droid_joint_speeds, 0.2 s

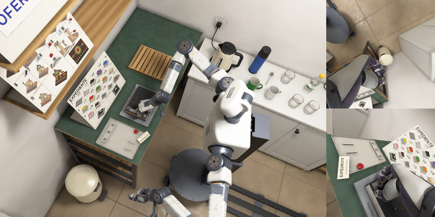R joints 88 45 -116 120 34 -54 79, 500 -128 91, 2 -3 -100, 94 33 1, 32, tips 15 24 124, 24 70 125, 6 71 125, -10 40 62, -22 39 56. L joints 47 95 -72 130 45 -43 -125, 463 402 160, 95 -3 -31, 31 1 95, 10, tips 15 -34 124, 24 -59 125, 7 -60 125, -10 -40 66, -21 -39 59. Torso joints 780. Camera 398 645 1703, -1 -46 -89, -98 -17 10

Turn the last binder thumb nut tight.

[0.60, 0.06, -0.70, -0.30, 0.86, 1.60, -1.88, 0.67, 0.000, 0.000, 0.000, 0.000, 0.000, 0.000, 0.000, 0.000, 0.000, 0.000, 0.000, 0.000, 0.003, -0.001, 0.006, 0.01, 0.01, 0.01, 0.01, 0.02, -0.01, -0.01, 0.90, 0.000, 0.000, 0.000, 0.000, 0.000, 0.000, 0.000, 0.000, 0.000, 0.000, 0.000, 0.000, 0.000, 0.000, 0.000, -0.005]
